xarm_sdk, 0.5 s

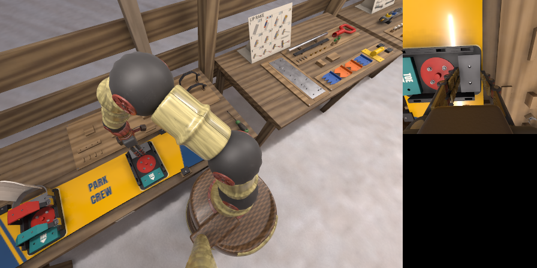R 507 223 55, 1 -1 -100, 100 -8 1, 55. Base. Camera 30 156 865, 38 -29 -88, -59 -81 0
arm.set_servo_cartesian([507.2, 223.3, 54.9, 179.6, 0.4, 85.4])
arm.set_gripper_position(352)
base.move(0.0, 0.0, 0.0)

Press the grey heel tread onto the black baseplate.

arm.set_servo_cartesian([505.7, 222.2, 38.8, 179.7, 0.6, 85.4])
arm.set_gripper_position(293)
base.move(0.0, -0.1, 0.0)
